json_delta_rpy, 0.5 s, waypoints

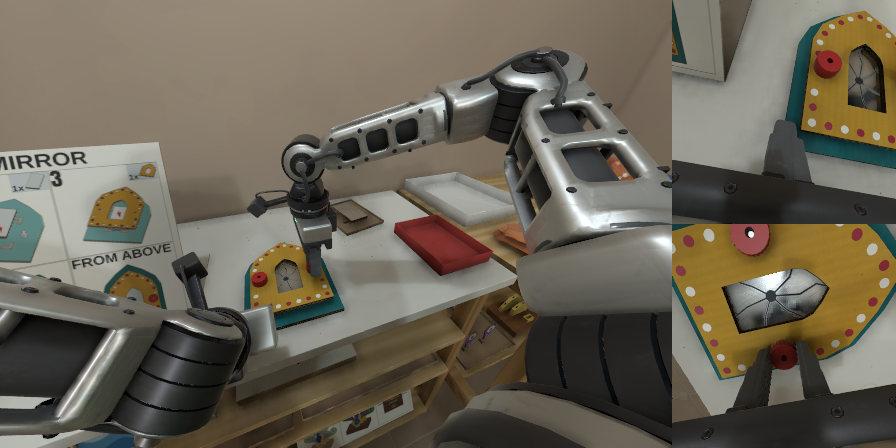R 409 -218 42, 0 0 -100, 95 -31 0, 27. L 371 -61 23, 64 -21 -74, -31 -95 0, 0. Base. Head -37 32. Camera 112 -53 343, 68 -51 -53, -60 -80 0

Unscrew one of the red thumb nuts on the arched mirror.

{"right": {"position": {"x": 0.0, "y": -0.1, "z": 0.4}, "rotation": {"roll": 0.1, "pitch": 0.0, "yaw": 30.8}, "grip": 0.00}, "left": {"position": {"x": 0.0, "y": 0.0, "z": -2.9}, "rotation": {"roll": 0.2, "pitch": 0.3, "yaw": 0.0}}, "base": {"forward": -0.3, "left": 0.0, "turn_left": 0.0}}
